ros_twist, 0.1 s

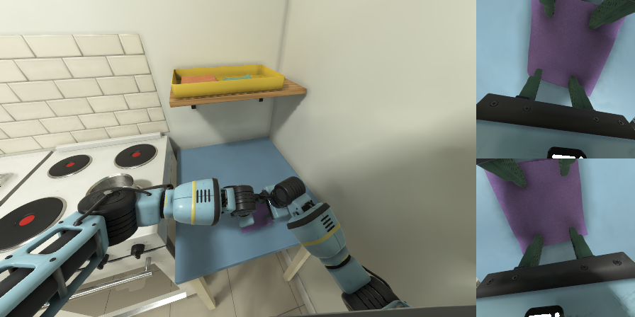R 510 -132 826, 29 21 -93, 91 23 34, 49. L 490 -38 826, 34 -3 -94, -92 -22 -33, 49. Base. Head -3 40. Camera 149 -4 1407, 76 -4 -64, -5 -100 0

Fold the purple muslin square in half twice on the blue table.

right_twist: {linear: {x: -0.067, y: -0.019, z: 0.007}, angular: {x: 0.06, y: -0.24, z: 0.00}}
right_gripper: {position: 0.050}
left_twist: {linear: {x: -0.064, y: -0.016, z: 0.007}, angular: {x: 0.04, y: -0.23, z: 0.00}}
left_gripper: {position: 0.050}
cmd_vel: {linear: {x: 0.000, y: 0.000}, angular: {z: 0.00}}
head: {pan: 0.00, tilt: 0.00}
